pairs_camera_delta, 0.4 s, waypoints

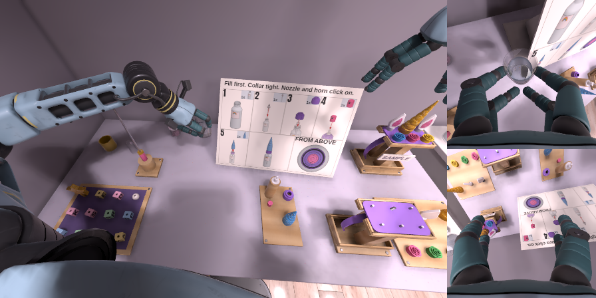R 362 -123 345, 0 62 79, -96 -23 18, 112, tips 19 -66 131, 19 66 131, -19 66 131, -19 -66 131. L -74 -63 556, 46 36 81, 83 16 -54, 38, tips 19 26 131, 19 -29 131, -19 -10 127, -19 10 127. Base. Head 17 52. Camera 559, 0 -62 -79

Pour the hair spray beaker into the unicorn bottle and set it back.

R: position x=+0 y=+0 z=+0 | L: position x=-78 y=-72 z=+33 rotation rx=-6.4 ry=-20.6 rz=-29.3 grip=-15 thumb thumb_x=+0 thumb_y=-12 thumb_z=-3 index index_x=+0 index_y=+20 index_z=-5 middle middle_x=+0 middle_y=+1 middle_z=+0 ring ring_x=+0 ring_y=+0 ring_z=+0 | base forward=+0 left=+0 turn_left=+0.0
